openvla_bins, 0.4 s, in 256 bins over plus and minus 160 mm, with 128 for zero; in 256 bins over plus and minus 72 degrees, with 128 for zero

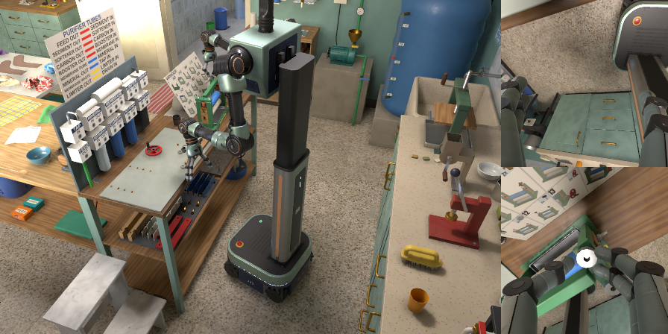R -241 -575 2424, 0 78 62, 76 -41 51, 23, tips 0 -21 145, 12 20 147, -12 18 146. L -247 24 1931, 21 93 30, 61 -36 71, 126, tips 0 75 145, 12 -74 147, -12 -74 147. Base. Camera 1293, -1 -78 -62

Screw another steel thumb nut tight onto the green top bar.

130 128 127 127 60 74 47 128 128 128 128 128 128 128 129 128 128 128 128 128 128 128 255 128 128 128 128 128 128 128 128 128 128 128 128
